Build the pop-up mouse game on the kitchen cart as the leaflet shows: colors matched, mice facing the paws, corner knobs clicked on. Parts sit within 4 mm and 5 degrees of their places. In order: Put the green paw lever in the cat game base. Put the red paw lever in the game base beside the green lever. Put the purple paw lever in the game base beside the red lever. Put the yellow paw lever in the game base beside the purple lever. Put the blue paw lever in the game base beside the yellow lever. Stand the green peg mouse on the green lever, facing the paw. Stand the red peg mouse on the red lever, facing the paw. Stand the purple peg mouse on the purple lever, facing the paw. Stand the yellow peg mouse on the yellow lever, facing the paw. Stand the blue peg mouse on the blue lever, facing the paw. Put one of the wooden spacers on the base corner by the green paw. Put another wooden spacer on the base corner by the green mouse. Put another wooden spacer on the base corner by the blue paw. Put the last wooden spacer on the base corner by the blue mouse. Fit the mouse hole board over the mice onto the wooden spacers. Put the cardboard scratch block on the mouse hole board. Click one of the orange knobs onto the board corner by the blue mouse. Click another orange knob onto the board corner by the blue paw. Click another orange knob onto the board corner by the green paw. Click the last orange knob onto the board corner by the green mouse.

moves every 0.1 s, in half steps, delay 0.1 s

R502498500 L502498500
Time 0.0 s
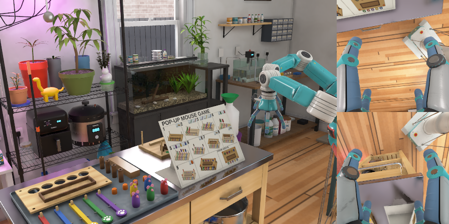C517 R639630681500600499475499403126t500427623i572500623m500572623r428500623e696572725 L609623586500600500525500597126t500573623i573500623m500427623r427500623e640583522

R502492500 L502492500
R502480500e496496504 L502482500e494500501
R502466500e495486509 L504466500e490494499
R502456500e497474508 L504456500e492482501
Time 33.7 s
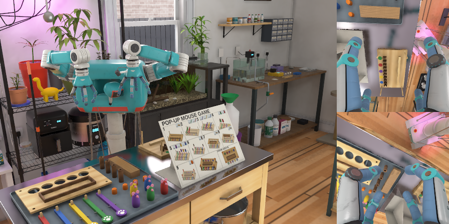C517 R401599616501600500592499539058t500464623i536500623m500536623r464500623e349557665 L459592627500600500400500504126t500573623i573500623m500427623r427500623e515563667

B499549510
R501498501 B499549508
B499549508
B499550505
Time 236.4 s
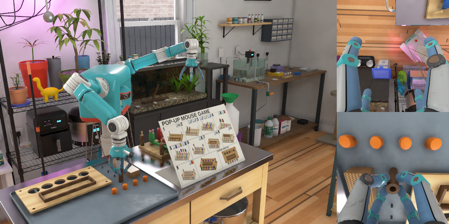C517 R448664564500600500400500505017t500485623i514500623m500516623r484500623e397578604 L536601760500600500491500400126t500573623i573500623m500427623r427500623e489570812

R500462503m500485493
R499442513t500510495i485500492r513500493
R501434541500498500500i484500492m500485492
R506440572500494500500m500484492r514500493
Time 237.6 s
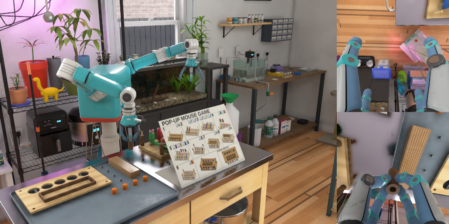C517 R457641607500600499401500483015t500486623i514500623m500515623r485500622e390564610 L536601760500600500491500400126t500573623i573500623m500427623r427500623e489570811

R551468585503478500500
R554476587501478501500
R555484586500480500500t500513493i481500490m499481490r516500492
R555490589501480499500
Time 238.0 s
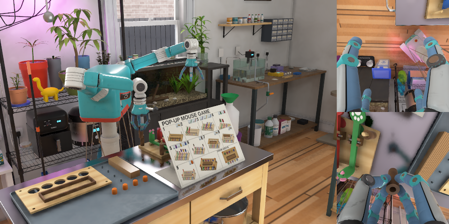C517 R469635626500600500406500467015t500486623i514500623m500515623r485500622e403577604 L536601760500600500491500400126t500573623i573500623m500427623r427500623e489570812

R554494590501478499500i480500489m499481489r516500491
R555496589500480500500t500514492i480500488m499480489r517500491e608566505
R555498589500480500500m499480489e613558520
R554498590500480500500m499480489e611550531
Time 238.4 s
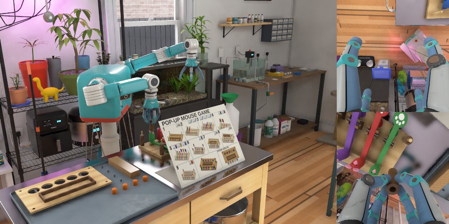C517 R481634646500600500412500453015t500486623i513500623m500515623r485500622e427593604 L536601760500600500491500400126t500573623i573500623m500427623r427500623e489570812

R552498589501482499500e607536542
R552498589501482499500e596514548
R552498592500484500500e593500555
R554496590499486499500m499480488e587490561
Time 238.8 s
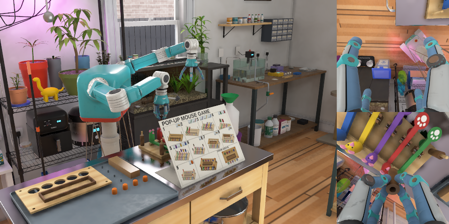C517 R493635666499600500419500441015t500486623i513500623m500515623r485500622e449597615 L536602760500600500491500400126t500573623i573500623m500427623r427500623e489570811

R552498589500486497500m499480488e578488563
R552498589501488499500m499480488e572494569
R552498589m499480488
R552498589501498499500m498480488r516500491
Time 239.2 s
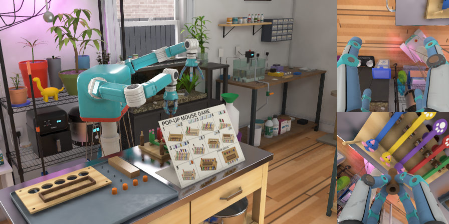C517 R506635685500600500425500434015t500486623i513500623m500515623r485500622e465596631 L536601760500600500491500400126t500573623i573500623m500427623r427500623e489570812

R552498586501498499500m498480489
R548502582m498480489
R537508564m498480489
R524512542m498480489r516500492
